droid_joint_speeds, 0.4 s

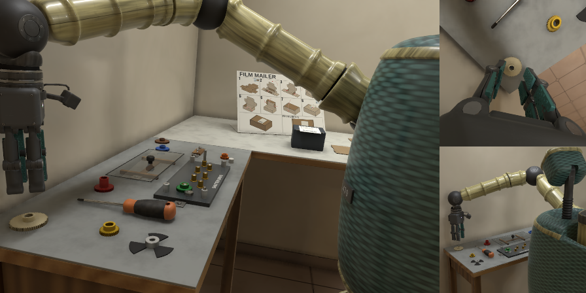R joints 119 11 64 88 -60 -75 37, 749 118 85, -1 -1 -100, -48 88 -1, 38. Torso joints 450. Base. Camera 405 589 293, 7 -97 -25, -99 -9 9

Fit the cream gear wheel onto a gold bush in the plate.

[-0.03, -0.02, -0.03, 0.00, -0.02, 0.04, 0.00, 0.66, 0.003, 0.000, 0.000, 0.000]
